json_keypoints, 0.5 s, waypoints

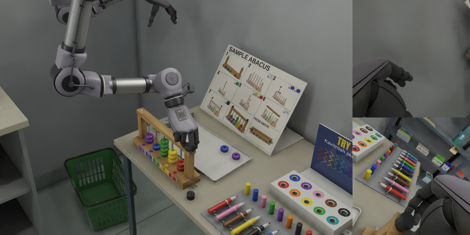R 250 -404 168, -1 -1 -100, 14 -99 1, 16, tips 8 31 123, 22 68 126, 5 58 122, -12 43 55, -28 40 51. L 424 337 290, 0 0 -100, -100 0 0, 96, tips 15 12 123, 26 -105 124, 5 -106 125, -16 -106 122, -40 -102 103. Base. Camera -206 -1510 1073, 29 78 -55, 93 -36 0
{"right": {"points": [251.2, -403.2, 287.7, 247.8, -386.3, 167.6, 253.1, -422.4, 167.9], "thumb": [8.1, 31.2, 122.7], "index": [22.3, 67.6, 126.0], "middle": [5.0, 57.5, 122.5], "ring": [-11.8, 43.0, 55.5], "little": [-27.7, 40.0, 50.9]}, "left": {"points": [424.2, 337.4, 409.6, 366.1, 337.4, 289.7, 482.1, 337.4, 289.6], "thumb": [15.0, 12.0, 123.1], "index": [25.9, -105.4, 124.4], "middle": [5.0, -106.2, 125.3], "ring": [-16.1, -106.3, 121.7], "little": [-39.7, -102.0, 103.2]}, "base": [0.0, 0.0, 0.000]}

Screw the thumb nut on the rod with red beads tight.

{"right": {"points": [255.7, -403.9, 289.0, 251.1, -373.3, 169.0, 260.5, -434.7, 169.1], "thumb": [14.8, 18.6, 124.6], "index": [23.2, 75.2, 125.3], "middle": [5.0, 76.2, 125.0], "ring": [-11.6, 40.9, 64.6], "little": [-27.5, 38.1, 58.4]}, "left": {"points": [425.3, 337.5, 410.1, 367.3, 337.5, 290.1, 483.3, 337.5, 290.1]}, "base": [-0.1, -0.1, 0.000]}
